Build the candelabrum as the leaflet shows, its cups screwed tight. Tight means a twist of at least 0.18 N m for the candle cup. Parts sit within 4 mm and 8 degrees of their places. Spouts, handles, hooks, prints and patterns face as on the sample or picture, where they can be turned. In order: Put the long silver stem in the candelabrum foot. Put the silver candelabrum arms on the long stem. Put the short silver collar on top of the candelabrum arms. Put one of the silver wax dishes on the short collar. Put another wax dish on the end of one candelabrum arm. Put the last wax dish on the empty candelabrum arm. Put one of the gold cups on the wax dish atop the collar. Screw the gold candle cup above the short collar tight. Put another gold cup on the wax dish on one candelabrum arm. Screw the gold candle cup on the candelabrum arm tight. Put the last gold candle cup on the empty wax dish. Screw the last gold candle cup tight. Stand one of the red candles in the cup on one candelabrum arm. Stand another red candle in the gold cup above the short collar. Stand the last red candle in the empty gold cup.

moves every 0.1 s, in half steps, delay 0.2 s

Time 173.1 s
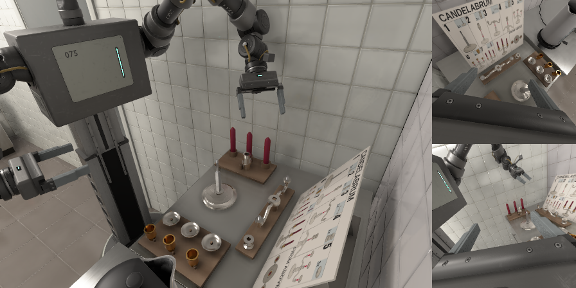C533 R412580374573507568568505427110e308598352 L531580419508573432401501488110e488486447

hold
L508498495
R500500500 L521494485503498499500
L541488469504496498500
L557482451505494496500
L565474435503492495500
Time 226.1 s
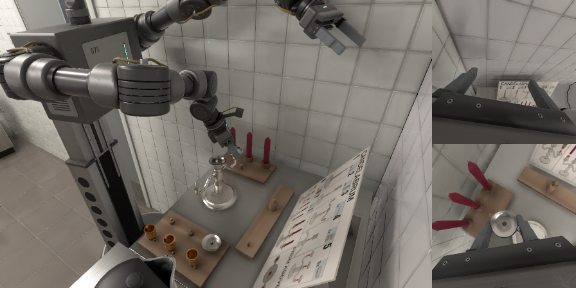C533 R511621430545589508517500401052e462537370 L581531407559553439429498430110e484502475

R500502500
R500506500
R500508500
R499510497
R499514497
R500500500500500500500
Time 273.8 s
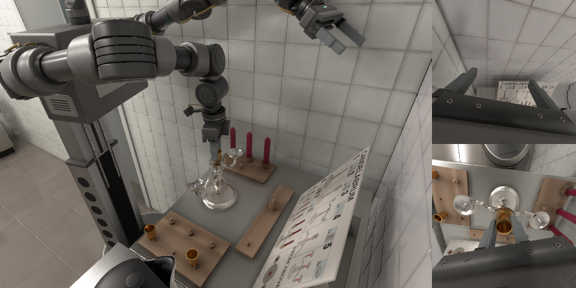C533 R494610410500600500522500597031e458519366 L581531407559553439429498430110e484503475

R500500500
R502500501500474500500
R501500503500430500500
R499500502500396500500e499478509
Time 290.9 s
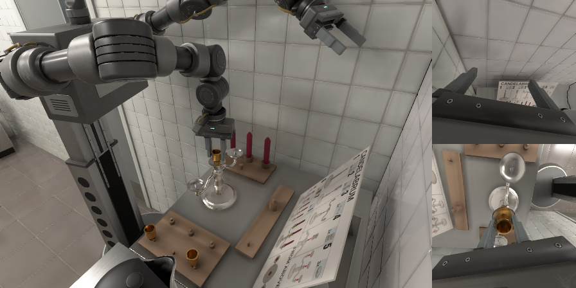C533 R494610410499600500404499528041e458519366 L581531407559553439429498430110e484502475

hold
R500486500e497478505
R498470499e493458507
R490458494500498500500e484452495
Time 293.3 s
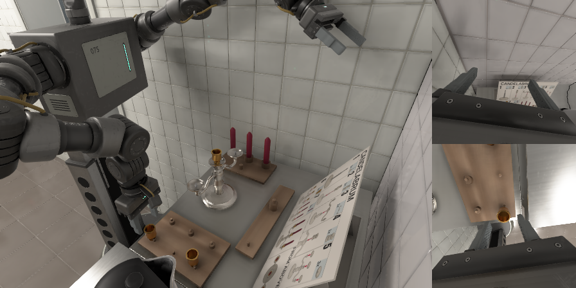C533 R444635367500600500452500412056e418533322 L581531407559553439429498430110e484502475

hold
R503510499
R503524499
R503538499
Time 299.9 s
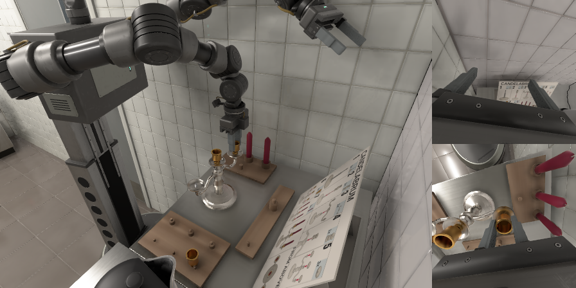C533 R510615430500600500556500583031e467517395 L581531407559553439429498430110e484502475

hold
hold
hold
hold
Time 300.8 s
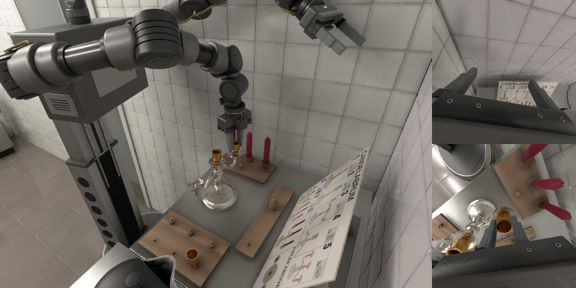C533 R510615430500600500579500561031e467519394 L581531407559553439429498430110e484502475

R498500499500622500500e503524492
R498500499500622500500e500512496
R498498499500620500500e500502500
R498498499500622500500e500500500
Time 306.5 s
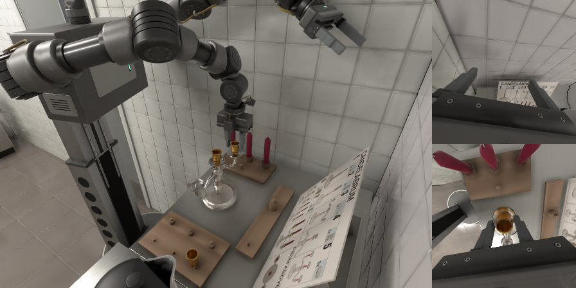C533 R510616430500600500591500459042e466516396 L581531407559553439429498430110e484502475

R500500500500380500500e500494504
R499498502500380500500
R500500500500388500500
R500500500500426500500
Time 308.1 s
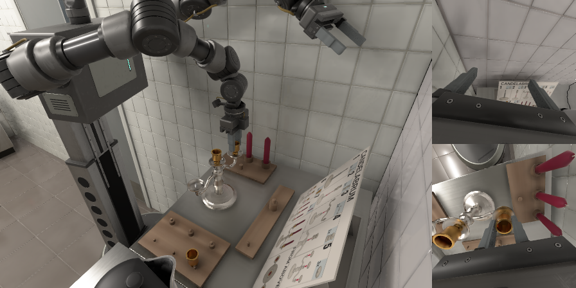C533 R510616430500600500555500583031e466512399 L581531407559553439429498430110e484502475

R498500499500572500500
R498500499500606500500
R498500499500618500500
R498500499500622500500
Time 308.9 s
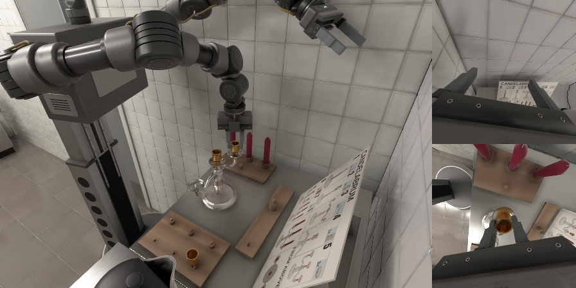C533 R510616430500600500598500481031e467520394 L581531407559553439429498430110e484502475

R498500499500620500500e501518491
R497500498500620500500e500508496
R497500498500622500500e499502497
R496500500500622500500e500500500
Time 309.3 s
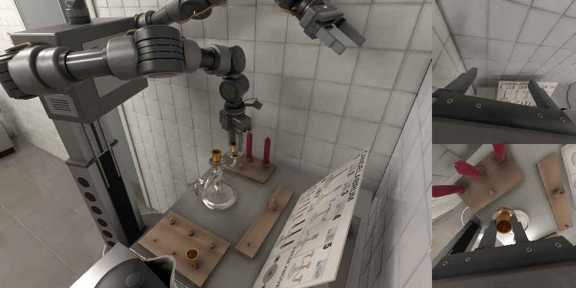C533 R510616430500600500550500413031e467525392 L581531407559553439429498430110e484502475

R497500501500620500500e500502500
R497500501500620500500e500500500
R497500501500620500500e498494499
R497500501500620500500e500498500
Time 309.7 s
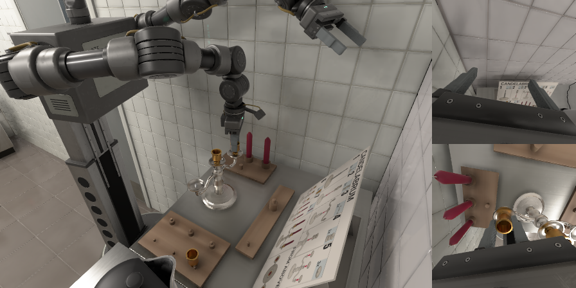C533 R510616430500600500467500406031e467526391 L581531407559553439429498430110e484502475

R497500501500622500500e499500497
R497500501500620500500e500500500
R497500501500620500500e500500500
R497500501500622500500e500500500
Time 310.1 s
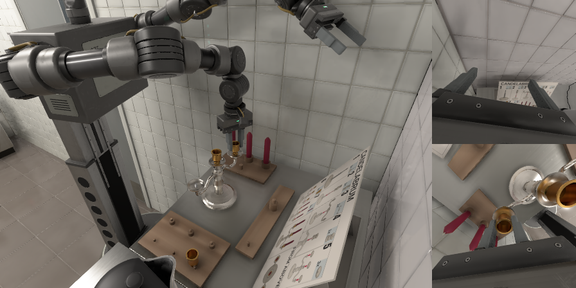C533 R510616430500600500407500463031e467525391 L581531407559553439429498430110e484502475

R497500501500620500500e500500500
R497500501500620500500e500500500
R497500501500622500500e500500500
R497500501500622500500e501500503
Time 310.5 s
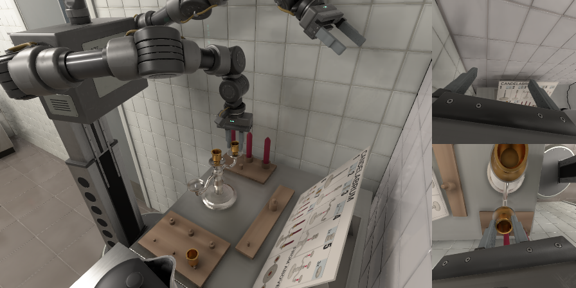C533 R510616430500600500411500546031e467525392 L581531407559553439429498430110e484503475

R499500502500620500500e501508498
R500500500500620500500e501510498
R500500500500620500500e500508496
R498500499500596500500
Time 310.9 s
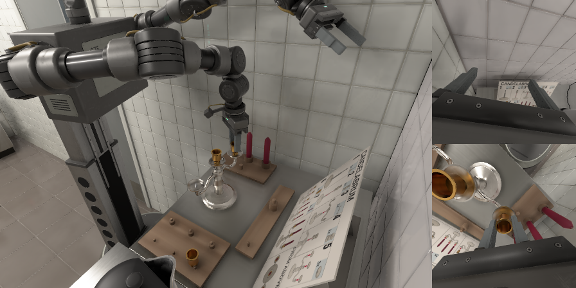C533 R510616430500600500477500597031e468526391 L581531407559553439429498430110e484502475

R498500499500550500500
hold
hold
hold
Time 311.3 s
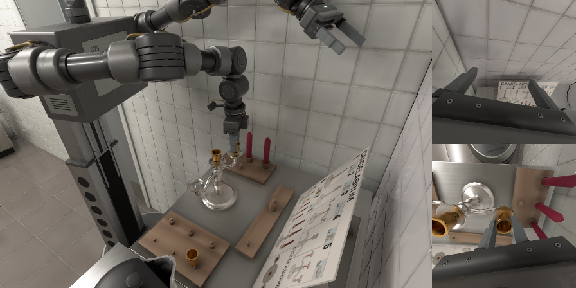C533 R510616430500600500530500595031e468528391 L581531407559553439429498430110e484502475

R498500499500500500510
hold
hold
hold
R502500501500474500500
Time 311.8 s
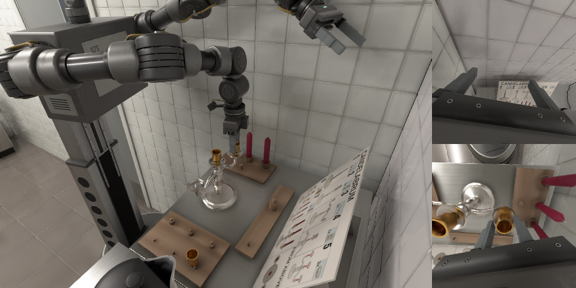C533 R510616430500600500531500595041e468528391 L581531407559553439429498430110e484502475

R502500501500428500500e499480509
R501498503500394500500
R497498501500380500500
R499498502500380500500e497468512
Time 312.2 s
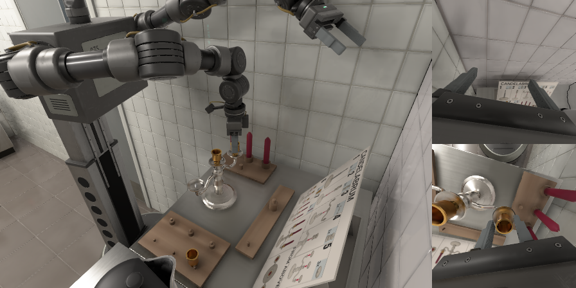C533 R510616430500600500510500600041e468527391 L581531407559553439429498430110e484502475

R500500500500378500500
R500500500500378500500
R500500500500380500500
R500500500500380500500
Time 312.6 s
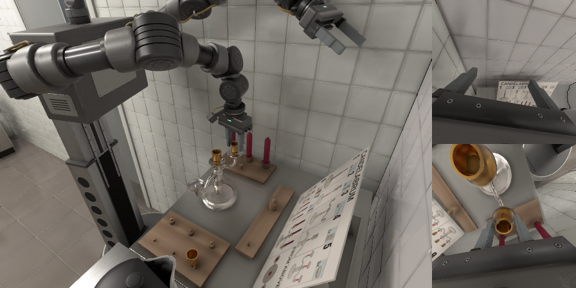C533 R510616430500600500431500573041e467520394 L581531407559553439429498430110e484502475

R500498500500380500500e496486502
R498498499500380500500e498496499
R500500500500378500500e499500497
R500500500500378500500e499500497
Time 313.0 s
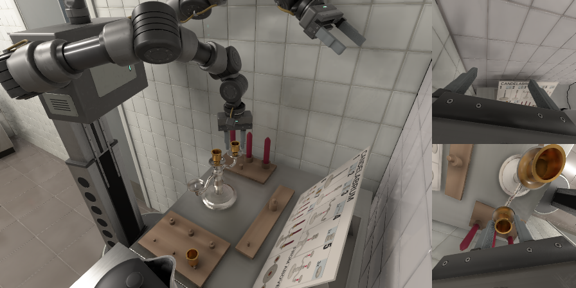C533 R510616430500600500401500485041e466516396 L581531407559553439429498430110e484502475

R500500500500378500500e499500497
R500500500500380500500e498498499
R500498500500380500500e500498500
R500500500500380500500e499500497
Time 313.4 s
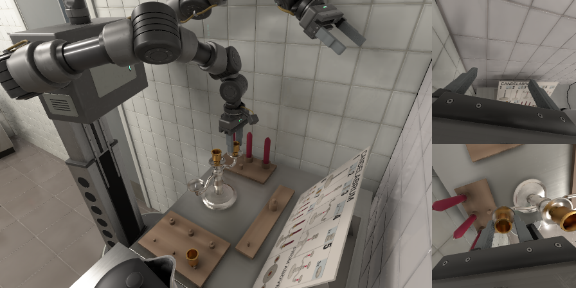C533 R510616430500600500447500415041e466516396 L581531407559553439429498430110e484502475

R500500500500380500500e499500497
R500500500500378500500e499496502
R500498500500378500500e500500500
R500500500500378500500e499502497
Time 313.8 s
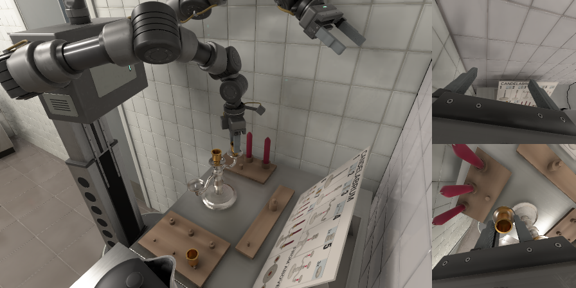C533 R510616430500600500529500404041e466516396 L581531407559553439429498430110e484502475

R499500502500378500500e499502497
R500500500500380500500e499496502
R500500500500378500500e500498500
R498500499500380500500e501502498
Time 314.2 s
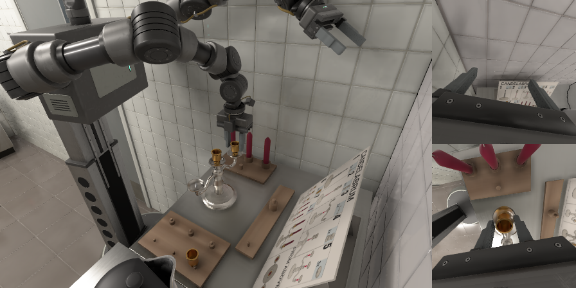C533 R510616430500600500592500460041e466516396 L581531407559553439429498430110e484503475

R500500500500380500500
R500500500500378500500
R499498502500378500500
R499498502500404500500
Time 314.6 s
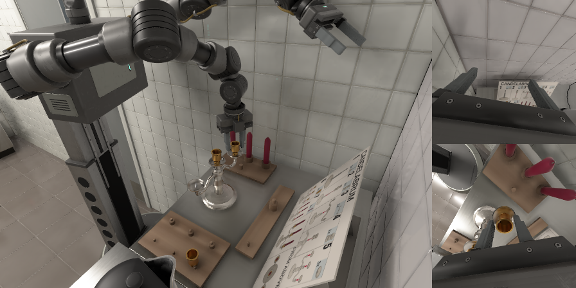C533 R510616430500600500590500543041e466515396 L581531407559553439429498430110e484502475

R499500502500452500500
hold
hold
R501500498500500500500
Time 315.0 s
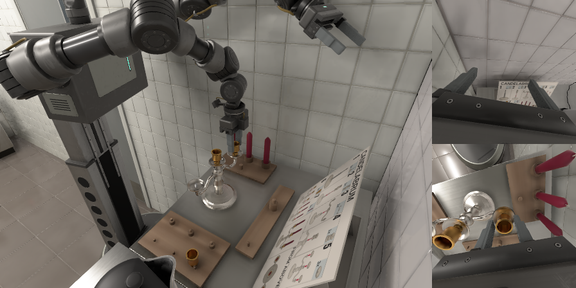C533 R510616430500600500555500583041e465511400 L581531407559553439429498430110e484502475

hold
hold
R499498502500500500460
hold
hold
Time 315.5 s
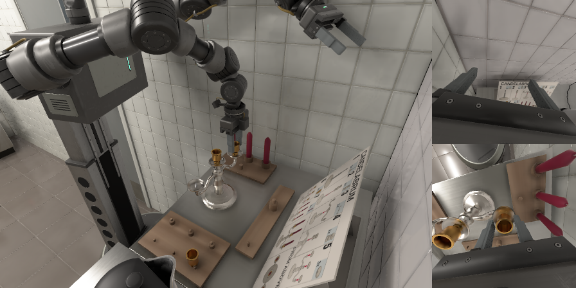C533 R510616430500600500555500583041e465511400 L581531407559553439429498430110e484502475

R498500499
R498500499500508500500
R498500499500548500500
R498500499500592500500
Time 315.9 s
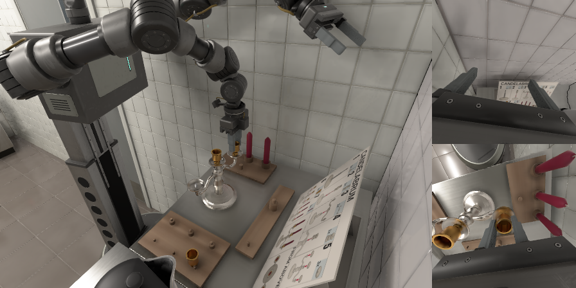C533 R510616430500600500555500583031e465511400 L581531407559553439429498430110e484502475

R498500499500616500500
R498502499500622500500
R498502499500622500500
R498500499500620500500
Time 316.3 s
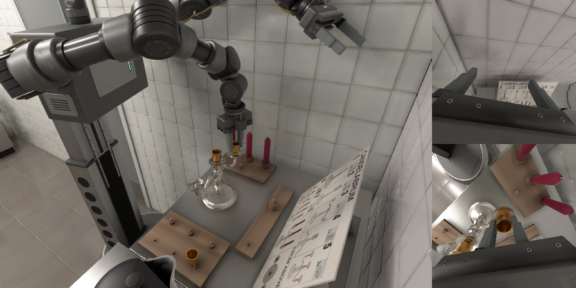C533 R510616430500600500590500544031e466514397 L581531407559553439429498430110e484502475

R498502499502620501500
R498502499501622498500
R498500499501622498500
R498500499500620500500
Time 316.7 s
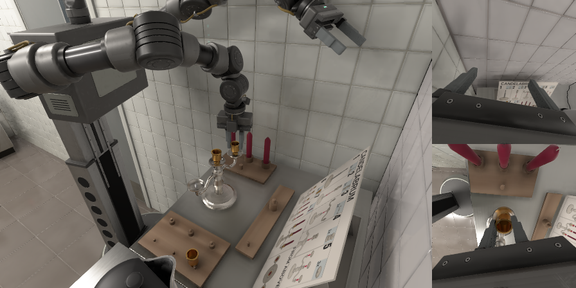C533 R510616430500600500592500461031e467521394 L581531407559553439429498430110e484502475

R498500499500620500500e500512493
R498500499501620498500e499498497
R497500501500622500500e499500497
R497500501500622500500e499500497
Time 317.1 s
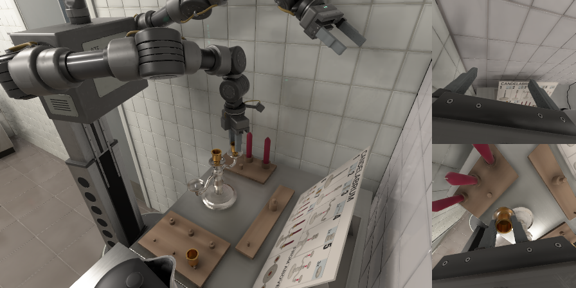C533 R510616430500600500531500405031e468526392 L581531407559553439429498430110e484503475

R497500501500620500500e500500500
R497500501500622500500e499498497
R497500501500622500500e499500497
R497500501500620500500e500498500
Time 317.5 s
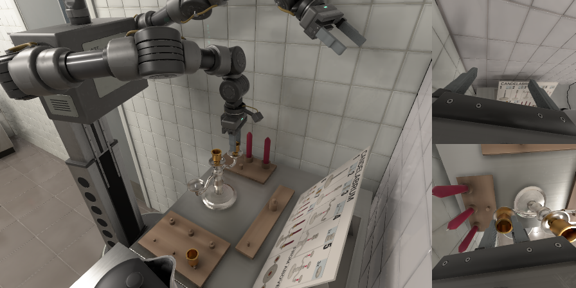C533 R510616430500600500448500415031e468526392 L581531407559553439429498430110e484503475

R497500501500620500500e500500500
R497500501500620500500e500500500
R497500501500622500500e500500500
R497500501500622500500e500498500
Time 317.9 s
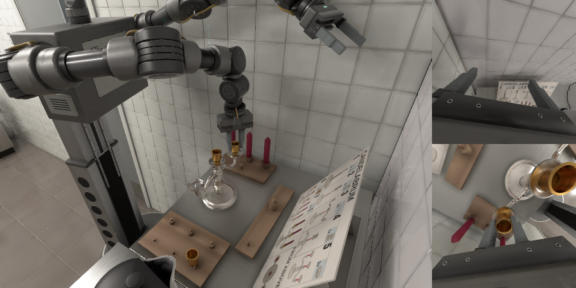C533 R510616430500600500401500483031e468526392 L581531407559553439428498430110e484502475

R497500501500622500500e501500503
R497500501500620500500e501502503
R498500499500620500500e501502503
R498500499500622500500e501500503
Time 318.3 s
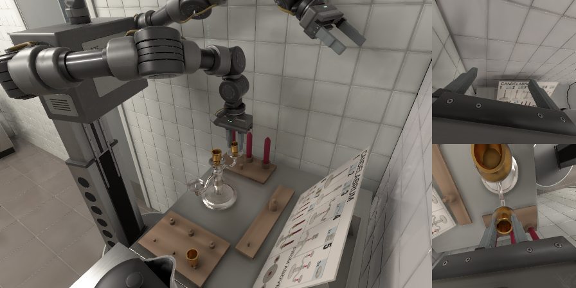C533 R510616430500600500423500564031e467526391 L581531407559553439429498430110e484502475

R498500499500620500500
R498500499500612500500
R498500499500574500500
hold
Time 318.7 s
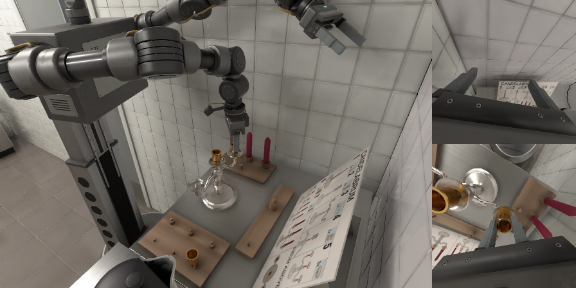C533 R510616430500600500498500600031e468527391 L581531407559553439429498430110e484503475

hold
hold
hold
R498500499500500500511
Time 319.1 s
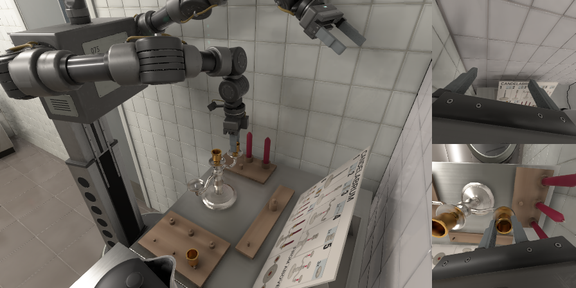C533 R510616430500600500531500595031e468529390 L581531407559553439429498430110e484503475

hold
hold
hold
R501500503500474500500e500486507
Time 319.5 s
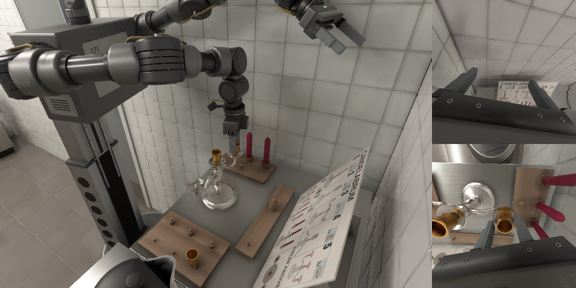C533 R510616430500600500531500595042e468529390 L581531407559553439429498430110e484503475

R501500503500428500500
R500498500500392500500
R498500499500382500500
R500500500500380500500e498468515
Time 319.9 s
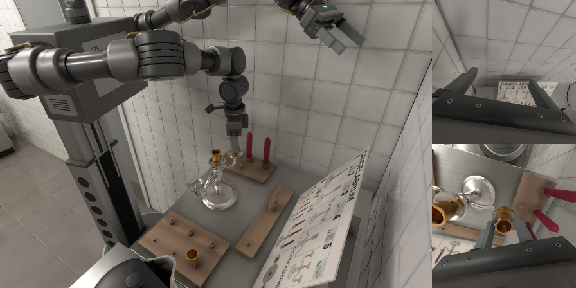C533 R510616430500600500499500600042e468527391 L581531407559553439429498430110e484502475

R500500500500378500500
R500498500500378500500
R500498500500380500500
R500500500500380500500
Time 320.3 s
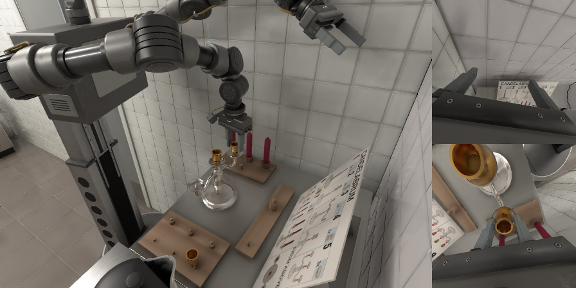C533 R510616430500600500424500565042e467521394 L581531407559553439429498430110e484503475

R500500500500380500500e497484508
R497500501500378500500e500494504
R500498500501380498500e499498497
R500500500501378498500e499500497
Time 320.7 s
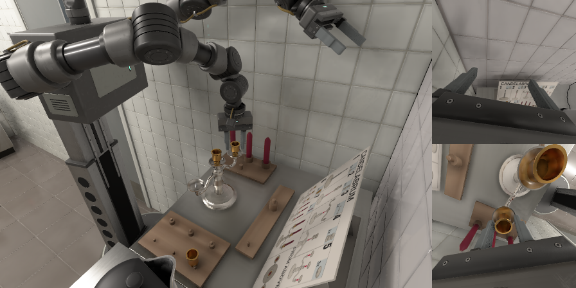C533 R510616430500600500401500485042e467517396 L581531407559553439429498430110e484503475

R500500500500380500500e500500500
R500500500498378499500e501500503
R500498500500380500500e500500500
R500500500500380500500e500500500
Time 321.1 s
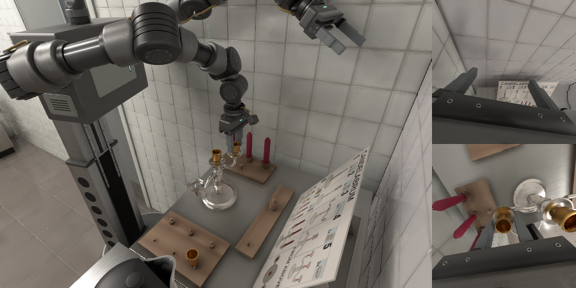C533 R510616430500600500438500421042e466516396 L581531407559553439429498430110e484503475

R500500500500380500500e500500500
R500500500500378500500e498496499
R498500499500378500500e499500497
R500498500500380500500e499500497
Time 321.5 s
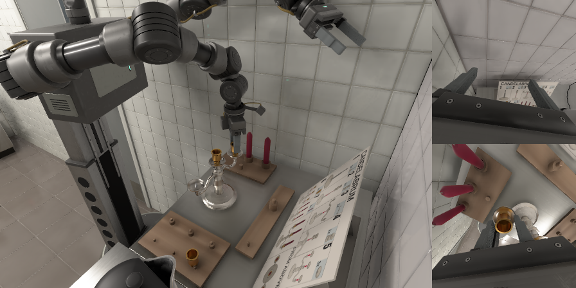C533 R510616430500600500529500404042e466516396 L581531407559553439429498430110e484502475

R500500500500380500500e501504498
R500500500500380500500e501500503
R500500500500380500500e500500500
R499500502500378500500e500500500
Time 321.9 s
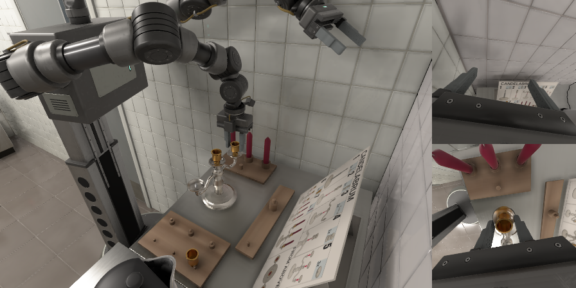C533 R510616430500600500591500459042e467516396 L581531407559553439429498430110e484502475

R500500500500378500500
R500500500500380500500
R500498500500380500500
R497498501500404500500
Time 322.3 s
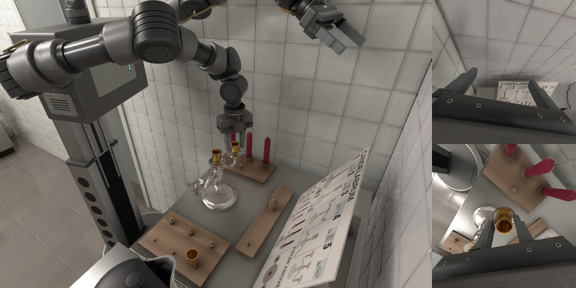C533 R510616430500600500590500543042e466516397 L581531407559553439429498430110e484502475

R497498501500450500500
R500500500500486500500
hold
hold
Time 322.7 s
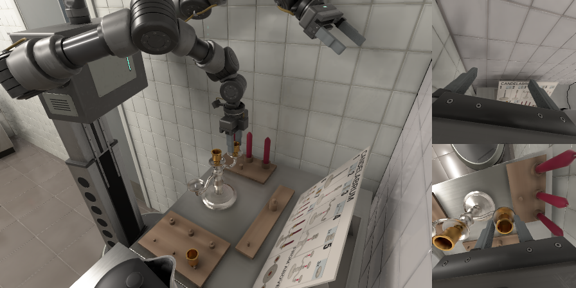C533 R510616430500600500556500583042e466511400 L581531407559553439429498430110e484502475

R500500500500500500460
R500500500500500500460
R500498500500500500460
R500498500500500500465
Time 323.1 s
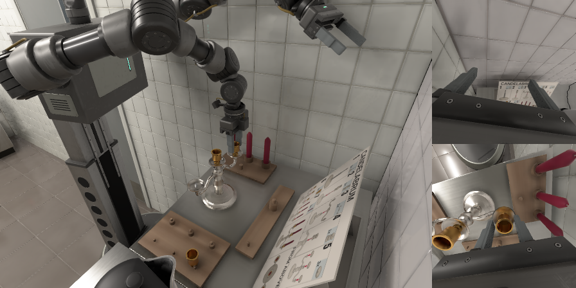C533 R510616430500600500555500583041e466511400 L581531407559553439429498430110e484502475

R498498499500508500500
R498498499500546500500
R498500499500588500500
R498500499500612500500
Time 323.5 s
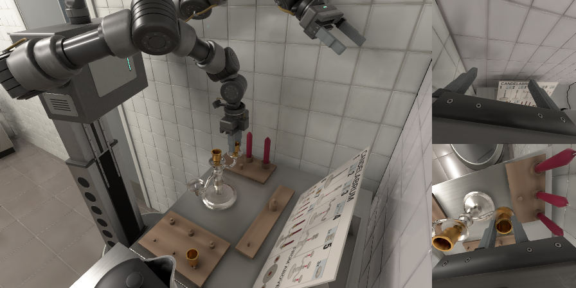C533 R510616430500600500559500581031e466511400 L581531407559553439429498430110e484502475

R498500499500616500500
R498500499500618500500
R498500499502618501500
R498500499502616501500
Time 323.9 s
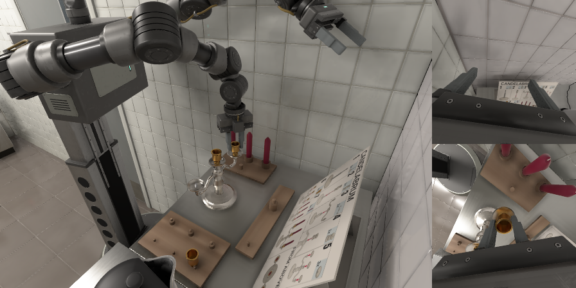C533 R510616430500600500599500516031e467516396 L581531407559553439429498430110e484502475

R498498499500616500500
R498498499500616500500
R498500499500618500500
R498500499501616498500e501518491
